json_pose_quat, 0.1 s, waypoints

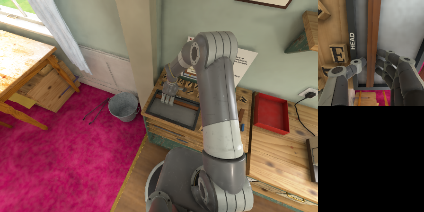R 535 298 40, -5 0 -100, -100 2 5, 26, tips 0 -25 175, 30 25 178, 0 25 178, -30 25 178. Base. Camera 2 180 878, 46 17 -87, 35 -94 0
{"arm": {"position": [0.535, 0.298, 0.040], "rotation": [0.017, 0.700, -0.713, -0.018], "gripper": 0.026, "thumb": [0.000, -0.025, 0.175], "index": [0.030, 0.025, 0.178], "middle": [0.000, 0.025, 0.178], "ring": [-0.030, 0.025, 0.178]}, "base": [0.000, 0.000, 0.000]}

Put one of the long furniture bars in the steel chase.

{"arm": {"position": [0.534, 0.288, 0.042], "rotation": [-0.011, 0.700, -0.714, 0.013], "gripper": 0.027, "thumb": [0.000, -0.026, 0.175]}}
